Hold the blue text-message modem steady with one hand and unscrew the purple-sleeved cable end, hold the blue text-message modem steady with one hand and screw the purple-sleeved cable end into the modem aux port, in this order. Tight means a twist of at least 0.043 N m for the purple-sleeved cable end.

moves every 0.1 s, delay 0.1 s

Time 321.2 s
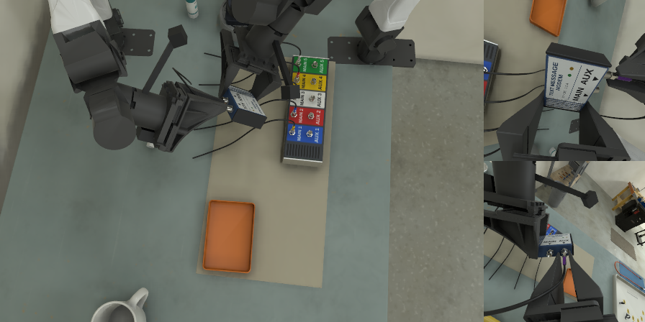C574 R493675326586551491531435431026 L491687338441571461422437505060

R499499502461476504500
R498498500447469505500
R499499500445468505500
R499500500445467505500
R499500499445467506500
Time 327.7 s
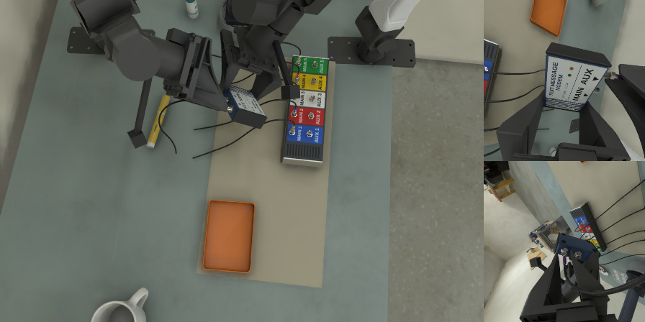C574 R493674325586551491455582537022 L491687338441571461422438504060

hold
hold
hold
hold
R500499500502501499484
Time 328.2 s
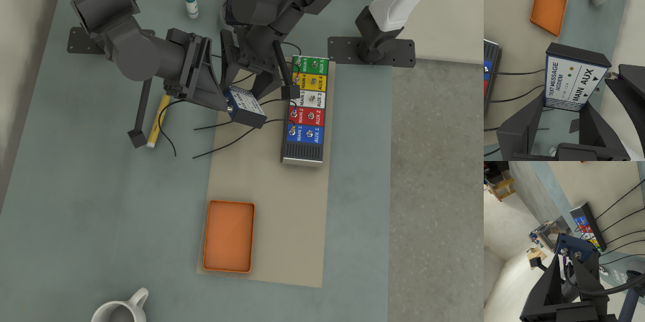C574 R493674325586551491455582537022 L491687338441571461422438504060

R500499501507504499500
R501500501523513497500
R500500500541524496500
R501501501552530495500
R501501502555532494497
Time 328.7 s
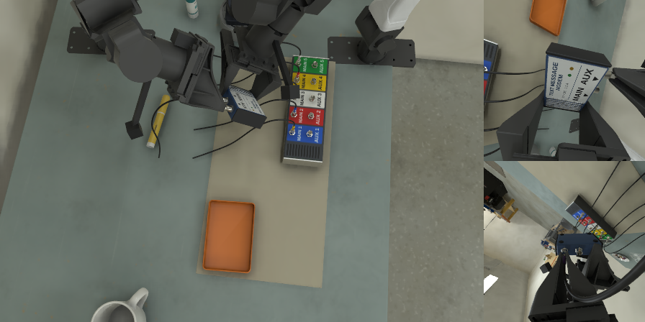C574 R493674325586551491471562573007 L491687338441571462422437505060

R501500503555532494500
R501500503555532494500
R501499504555531494500
R501499504555531494500
R502498504556531493500
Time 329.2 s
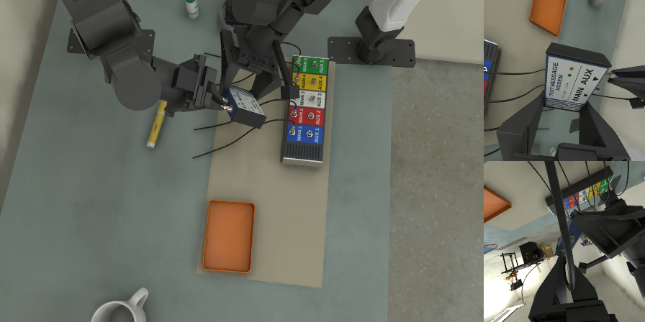C574 R493675325585551490525476594007 L491687338441571462422437505060

R502497504556532493500
R502497504556531493500
R502496503554531493500
R503496503554531493500
R503496502555531493500
